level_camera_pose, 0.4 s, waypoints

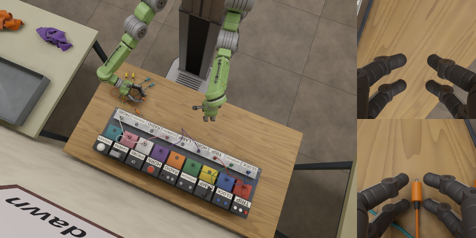R -232 1210 448, 73 60 -32, -40 0 -92, 16, tips 18 -16 147, 18 16 146, -18 16 147, -18 -17 147. L 155 1071 304, 0 100 -1, -8 0 100, 24, tips 18 20 147, 18 -20 146, -18 -20 146, -18 20 147. Base. Camera 1237, 0 97 25, 100 0 0
R442803362573560468460500408016t500500500i500500500m500500500r500500500 L539768326500600499492500600024t500500500i500500500m500500500r500500500 B500500500

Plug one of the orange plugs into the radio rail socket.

R442803362573560468460500408002t500508500i500493501m500492500r500507500 Li500499500
